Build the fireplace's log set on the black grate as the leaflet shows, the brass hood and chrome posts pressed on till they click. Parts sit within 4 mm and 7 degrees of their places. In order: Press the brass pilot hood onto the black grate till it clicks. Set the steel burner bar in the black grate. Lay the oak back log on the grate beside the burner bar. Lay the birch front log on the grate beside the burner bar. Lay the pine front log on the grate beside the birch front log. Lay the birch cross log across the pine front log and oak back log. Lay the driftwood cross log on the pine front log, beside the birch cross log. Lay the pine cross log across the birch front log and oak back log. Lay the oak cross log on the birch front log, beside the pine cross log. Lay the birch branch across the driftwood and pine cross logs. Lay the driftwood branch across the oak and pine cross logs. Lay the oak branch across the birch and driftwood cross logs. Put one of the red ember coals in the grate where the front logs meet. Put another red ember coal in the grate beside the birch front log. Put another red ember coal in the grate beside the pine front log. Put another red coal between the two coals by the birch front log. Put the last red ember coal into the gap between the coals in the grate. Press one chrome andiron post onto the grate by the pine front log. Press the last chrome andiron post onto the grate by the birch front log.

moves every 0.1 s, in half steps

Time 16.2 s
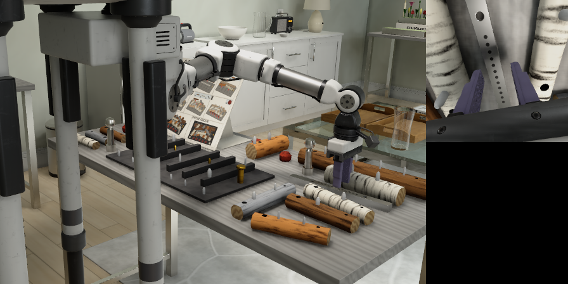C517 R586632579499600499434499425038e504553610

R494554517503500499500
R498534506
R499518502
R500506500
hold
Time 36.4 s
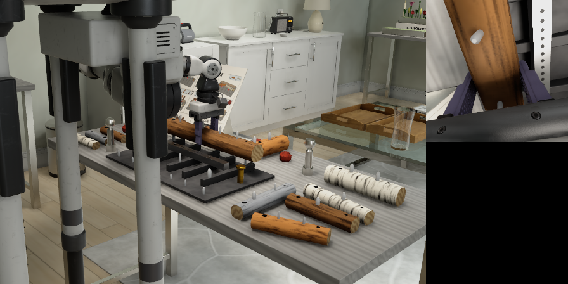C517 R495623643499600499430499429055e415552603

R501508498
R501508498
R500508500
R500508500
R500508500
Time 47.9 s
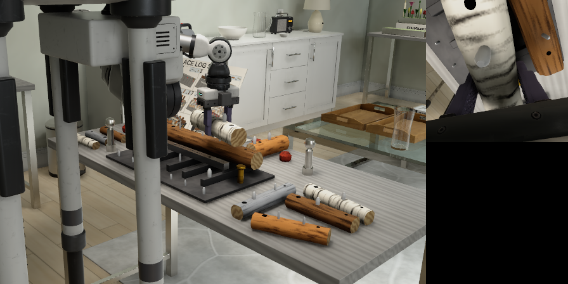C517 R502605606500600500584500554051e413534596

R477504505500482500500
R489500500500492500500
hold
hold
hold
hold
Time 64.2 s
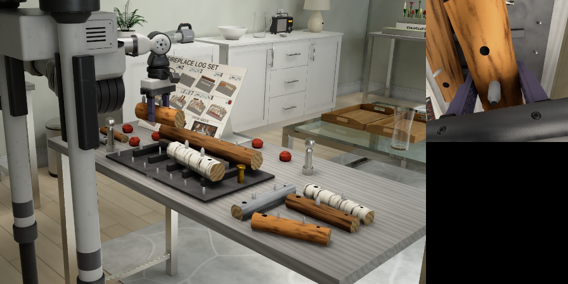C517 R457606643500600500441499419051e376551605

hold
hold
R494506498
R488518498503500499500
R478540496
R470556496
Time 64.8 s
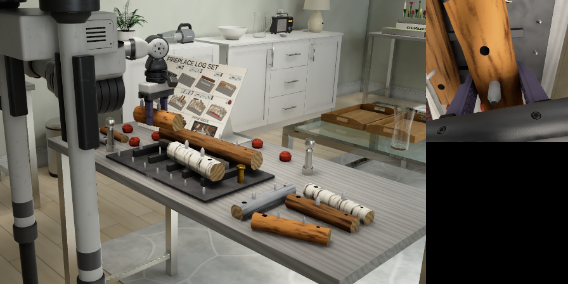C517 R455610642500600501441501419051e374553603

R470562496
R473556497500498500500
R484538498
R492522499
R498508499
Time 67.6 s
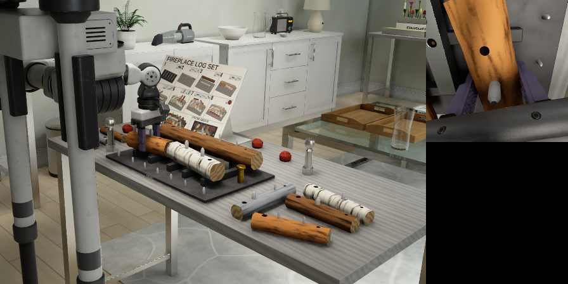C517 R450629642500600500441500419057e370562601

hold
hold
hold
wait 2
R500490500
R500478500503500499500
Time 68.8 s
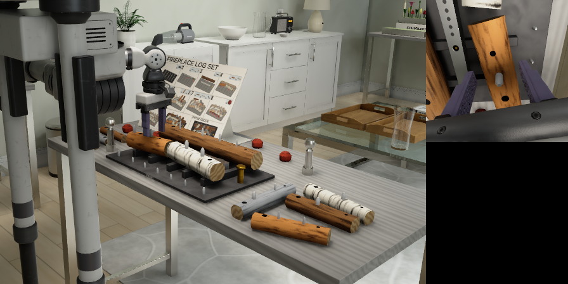C517 R456614637500600500440500420059e372555602

R576454442500506500500e545478535
R588464432500506500500e557474542
R594474427500506500500e566484547
R597476426500508500500e578482549
R597478426500508500500
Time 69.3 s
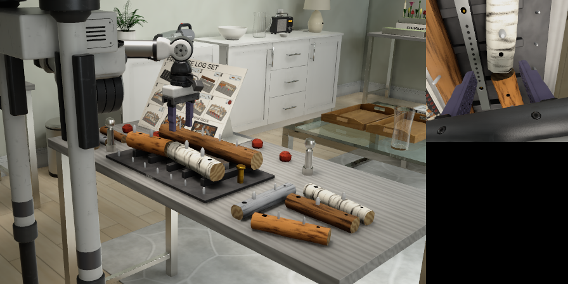C517 R478606620500600501435501424059e386550612

R597484424498508499500
R597486424498506499500
R597492424500506500500
R597496424500508500496
R599498425500508500500
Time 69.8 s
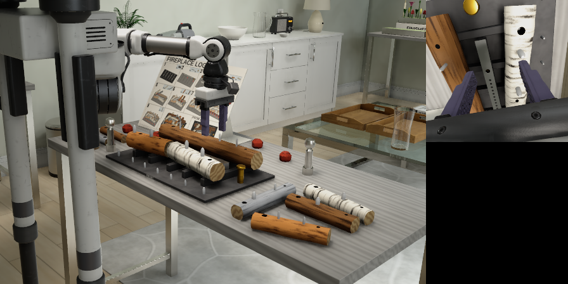C517 R502604602499600500430500428059e412545623

R599500425498508499500
R599500425501508498500
R597500424501508498500
R597500424501506498500
R597500424498506499500
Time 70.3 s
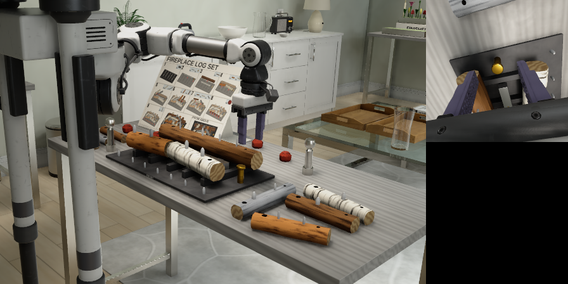C517 R527604583500600500426500433055e444543624

R597502424500508500500
R597504424501508498500
R597510426501508498500
R596516428499506497500
R593528431500506500500
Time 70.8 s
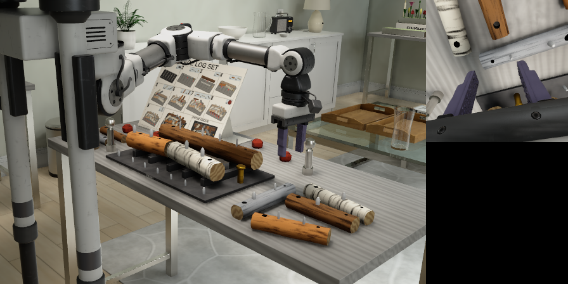C517 R551606565499600500422500437055e473544616

R590538432501508498500
R586548433501508498500
R582550438499506497500
R570546447501504498500
R557536459501504498500
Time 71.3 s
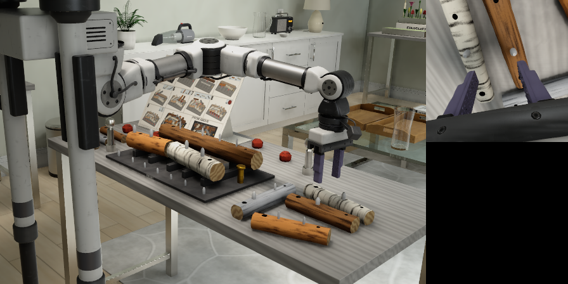C517 R571617549499600501419500441055e495550601

R538524471
R522516485498502499500
R509508493
hold
R500500500
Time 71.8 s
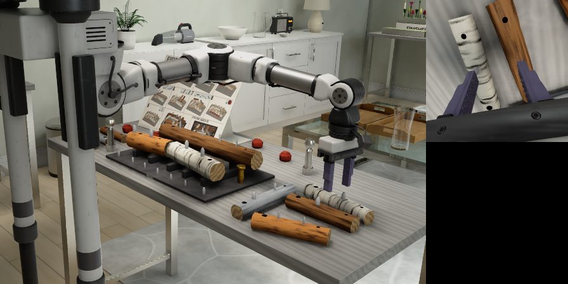C517 R575620546500600500418500443055e500553596

hold
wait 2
R503506510
R505514521
R511528540
R515540552501500498500
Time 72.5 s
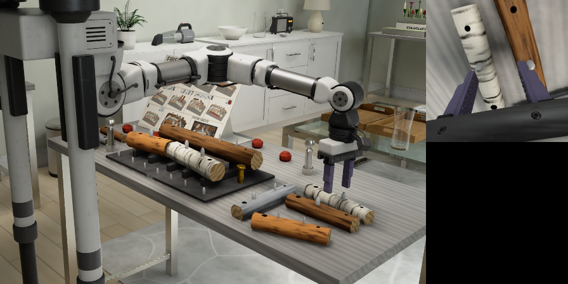C517 R576624551500600500418500443055e500555597

R517552553
R511560540
R506558524
R503550510
R502534501
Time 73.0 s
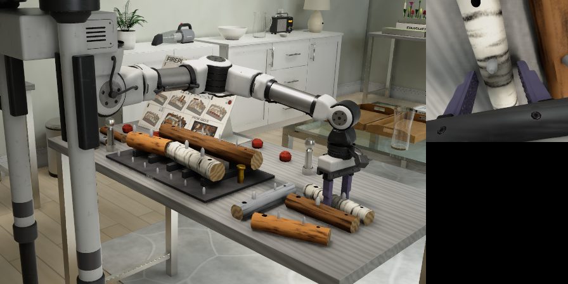C517 R579637559500600500418500442055e499562599

R501518498
hold
hold
R500500500
R500500500502500501460
R500500500502500501460
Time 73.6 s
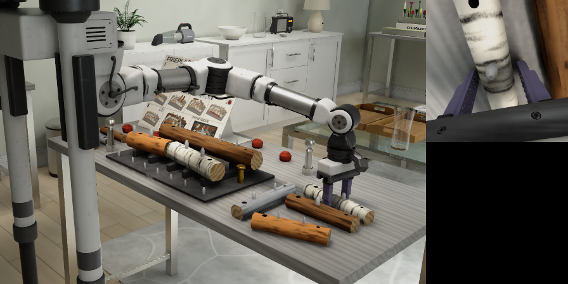C517 R579639558500600501418501443055e499563598

R500500500500500500460
hold
R500500500500500500460
R500500500500500500490
R500500500500500500490
R500500500500500500490
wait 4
R500494500499500502500
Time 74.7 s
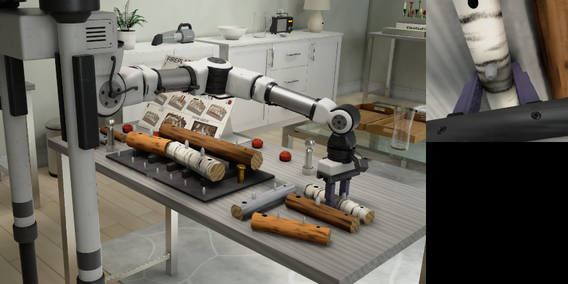C517 R579639558500600500418501443039e499563598

R498486499
R495470502
R491456507500498500500
R479442518498494499500e473476527
R464434530500488500500
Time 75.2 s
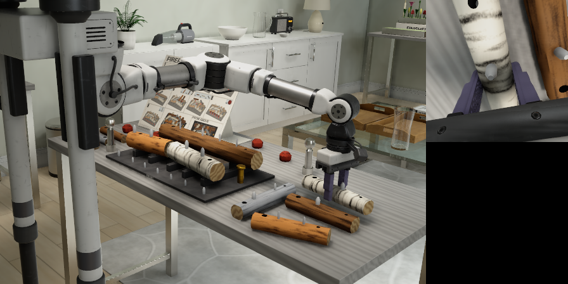C517 R577631560500600500419500441039e497559600

R446434544500482500500
R434438553499480502500
R425440562499478502500
R419444567499476502500
R416446568500474500500
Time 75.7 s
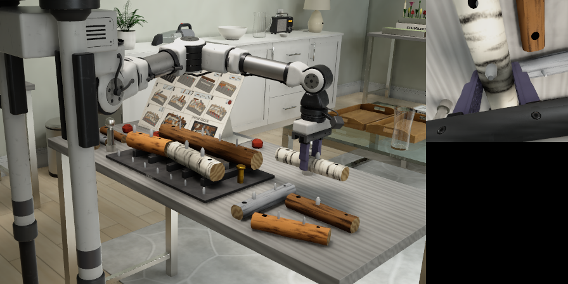C517 R560615573500600500430500428039e480550613

R416448568500474500500
R416452570500474500500
R413460571499474502500
R410470572499472502500
R410480574499472502500
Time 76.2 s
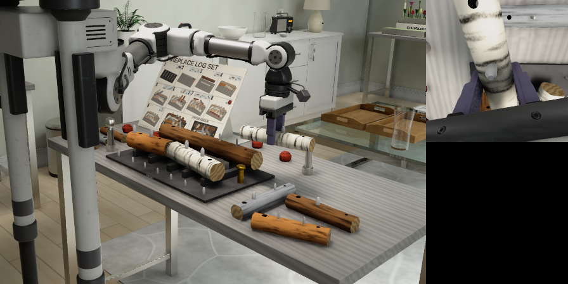C517 R539605590500600500448500414039e454543622

R410490574500472500500
R409494576500472500500e388502511
R407498575499472502500
R407500575499472502500
R407498575500472500500
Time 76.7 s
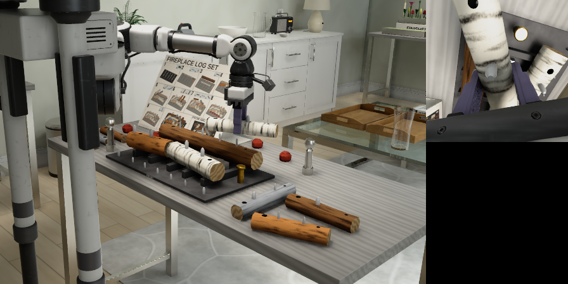C517 R516603609500600499471499404039e427542624

R407498577502472501500
R405498576500472500500
R407500575499472502500
R407498575500470500500
R407498575502470501500
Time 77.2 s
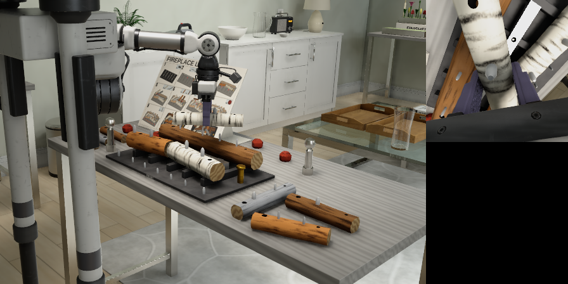C517 R493603628500600499495499400039e403542619

R405498576502472501500
R407500575499472502500
R407498575499472502500
R408500573500472500500
R414504569502474501500
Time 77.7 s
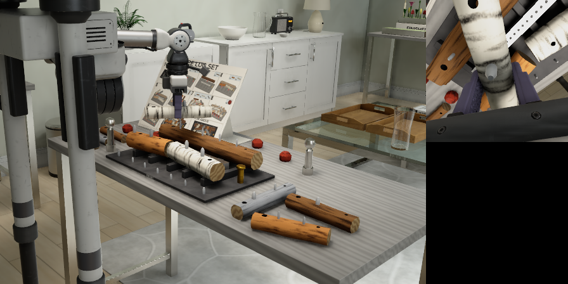C517 R469603646500600499520499402039e386543611

R425512562502478501500
R440516549502482501500
R456518535500486500500
R476516521
R490514509
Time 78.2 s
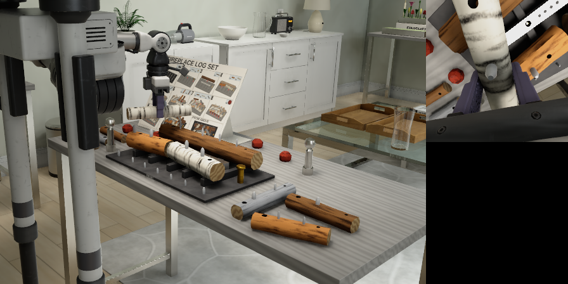C517 R456607657500600499534500406039e380545608

hold
hold
R500498500
hold
R500500500500498500500
hold
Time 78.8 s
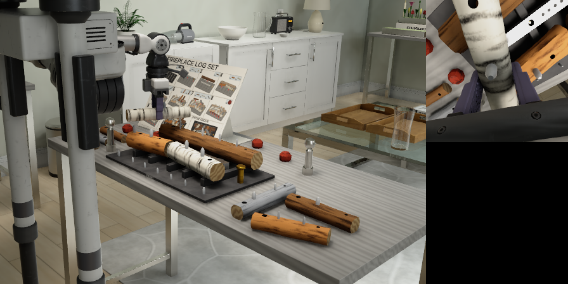C517 R455608658500600500534500406039e380546608

hold
R500498500
R500500500e496506499
R498502499e494510498
R499506497
R499508497
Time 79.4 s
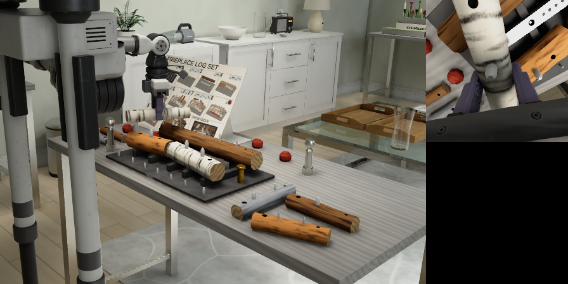C517 R455609657500600500534500406039e380547608

R499508497
R499508497
R499508497
R499510497
R500510500
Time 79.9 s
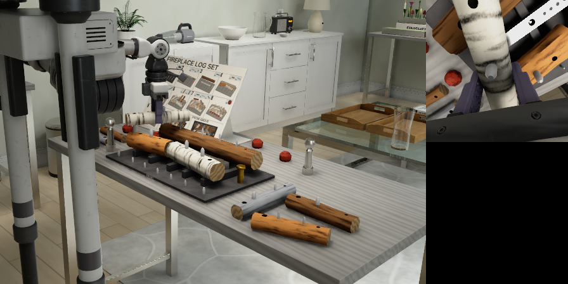C517 R455611657500600500534500406039e379548608

R500512500
R500512500
R500512500
R500512500
R500512500
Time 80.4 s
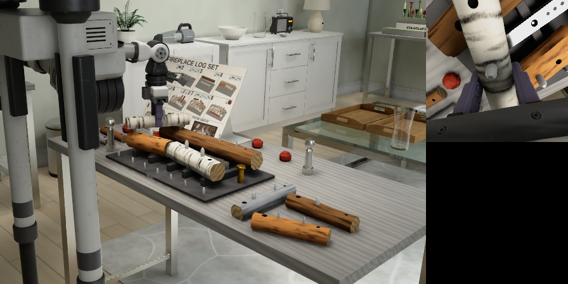C517 R455615657500600500534500406039e379549608

R500512500
R500510500
R500510500
R500512500
R500510500
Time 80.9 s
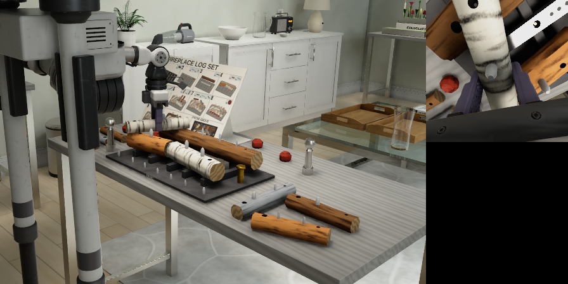C517 R455617657500600500534500406039e379551608

hold
hold
R500504500500500500510
R500502500500500500508
hold
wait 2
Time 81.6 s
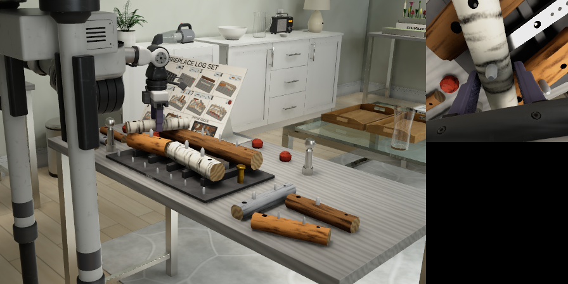C517 R455618657500600500534500406047e379551608

hold
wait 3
R500490500
R500478500
R500456500
R503440497
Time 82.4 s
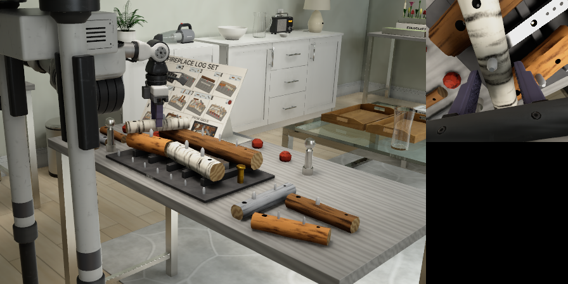C517 R455612657500600500534500406047e379549608

R511428487
R521430476500498500500
R538446460500494500500
R552468444500492500500
R568492429500492500500
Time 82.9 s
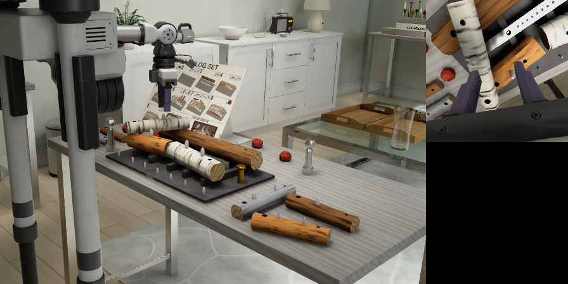C517 R463599648500600500538501407047e382541607

R576508417500490500500
R581516410498488499500
R581518410498488499500
R583520411498488499500
R583520411500488500508
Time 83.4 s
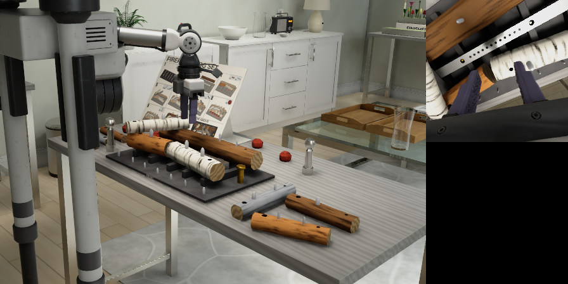C517 R483603626499600500547500412047e392538613

R583518411501488498500
R581518410501490498500
R581518410500490500500e591502530
R581520410500488500500
R583518411498488499500
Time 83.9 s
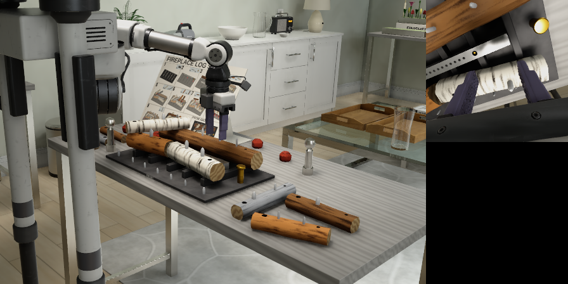C517 R504608604499600501555501417055e414537621

R583518411499488497500
R583518411500488500500
R581518410500488500500
R583518411500488500500
R580518412501488498500
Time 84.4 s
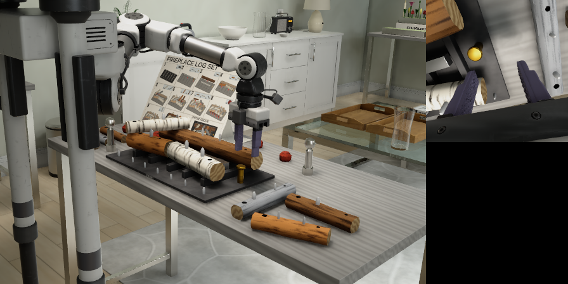C517 R524612582499600500564501423055e443537623

R580518412501490498500
R576518417499490497500
R566514428498490499500
R553512442500492500500
R536506460501496498500
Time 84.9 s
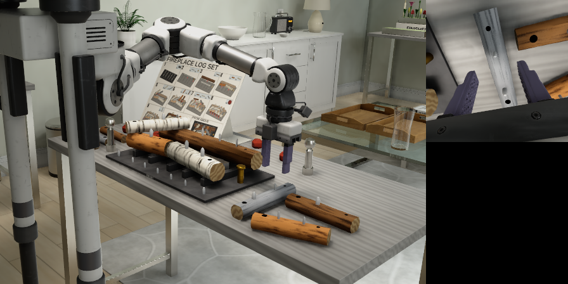C517 R541616564499600500570501428055e468539617

R523504476501498498500
R510502491
hold
hold
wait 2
R494508500
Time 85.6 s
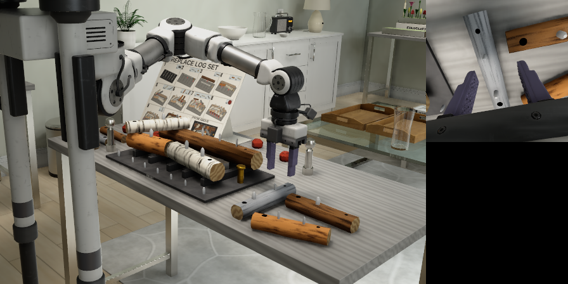C517 R543616561500600500570500429055e472539615

R486520497498500499500
R472540496
R464556494500498500500
R464568494
R472572494
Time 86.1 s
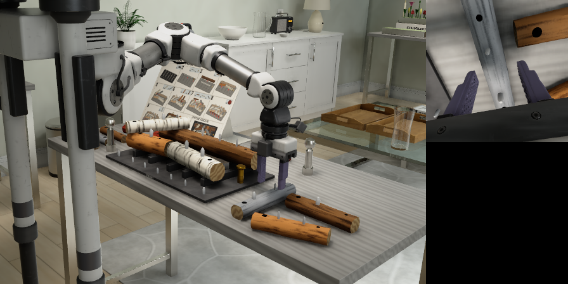C517 R536627560500600500571500429055e470543617

R484566498
R494552500
R499534502e501526504
R500518500
R500508500
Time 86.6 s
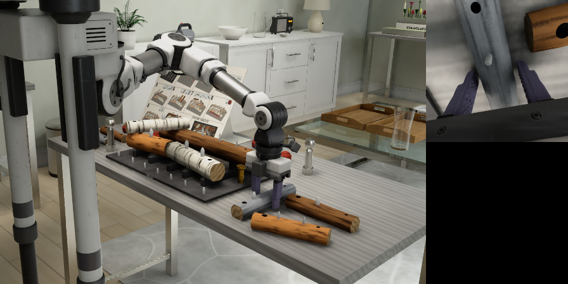C517 R534638560500600500571500429055e471550618

hold
hold
R500500500500500500460
R500500500500500500460
R500500500500500500460
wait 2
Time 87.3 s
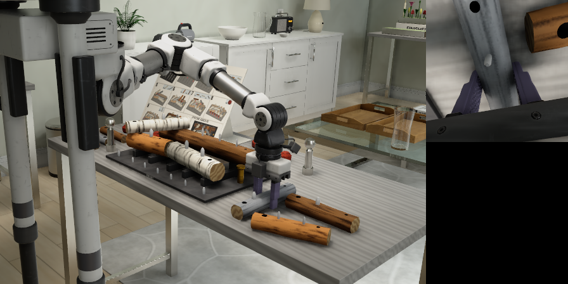C517 R534639560500600500571500429039e471550618

R500498500500500500460
hold
hold
R498492506
R492484512499502502500
R484468522499506502500
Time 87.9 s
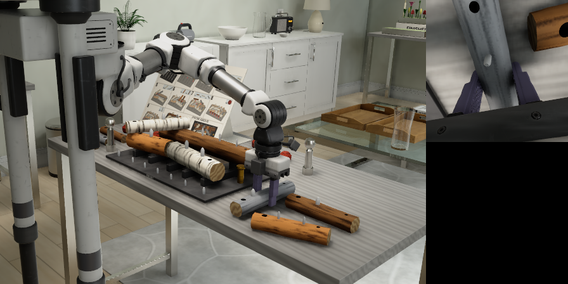C517 R533637561499600500570500429039e470549618

R476452532500508500500
R469434546500510500500
R461422556500512500500
R454414562498514499500
R454412564500514500500
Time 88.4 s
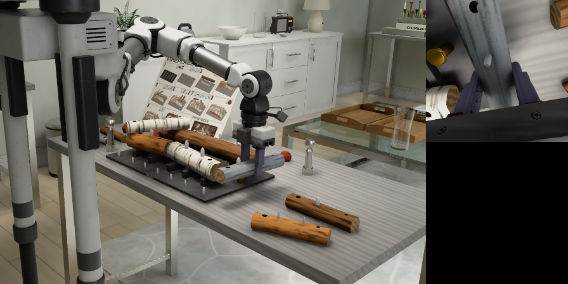C517 R524619574500600499562499422039e453539622

R450418567499516502500
R450428569499516502500
R445444576499518502500
R441460583500518500500
R436478590500520500500
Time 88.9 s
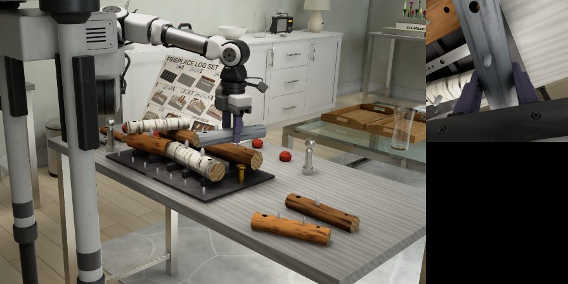C517 R510604593500600499550499413039e428533622

R433490593500520500500
R430496596500522500500
R429498598500522500500e412524485
R429500598500522500500e419526484
R430500596502522501500
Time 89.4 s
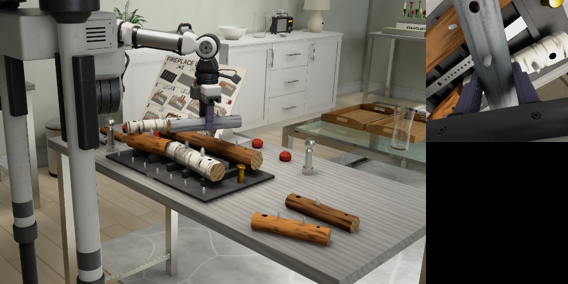C517 R493604617500600499533499406039e404538619

R430500596502522501500
R430500594502522501500
R436506590500520500500
R444512580500518500500
R455518560499514502500
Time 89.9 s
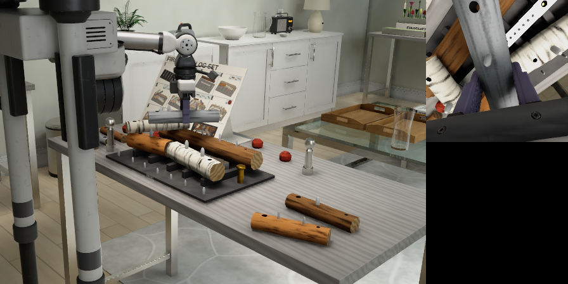C517 R477605638500600499516499401039e391542614

R467518544501510503500
R480516525502506501500
R491512514
R497508503
hold
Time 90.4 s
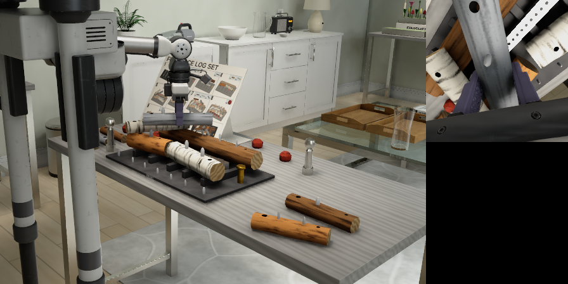C517 R473609643500600500513500401039e388545613

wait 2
R501500498
R501504498
R499508497500502500500
R498510499
R498510499
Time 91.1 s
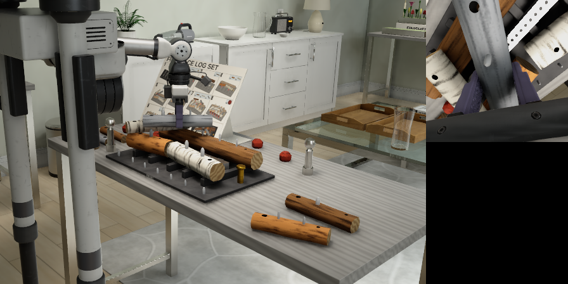C517 R473610643500600500512500401039e388545613

R498510499
R500510500
R500512500
R500512500
R500512500
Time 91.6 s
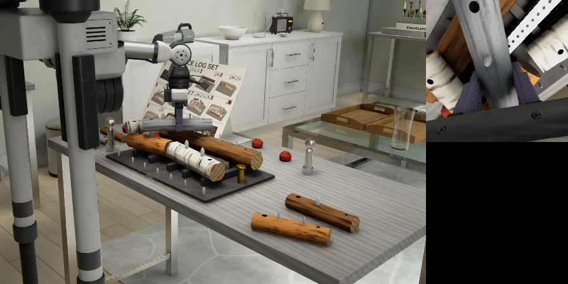C517 R473613643500600500512500401039e388547613

R500512500
R500512500
R500512500
R500510500
R500510500
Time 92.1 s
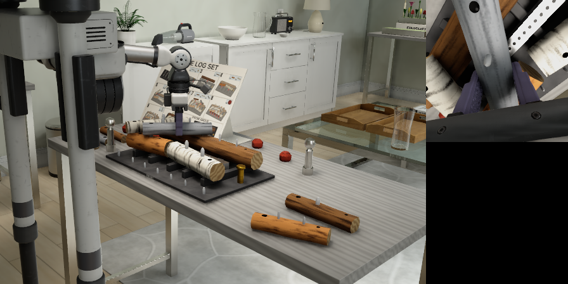C517 R473616643500600500512500401039e388548613

R500510500
R500510500
hold
hold
R498504499499500502510
R498502499499500502508
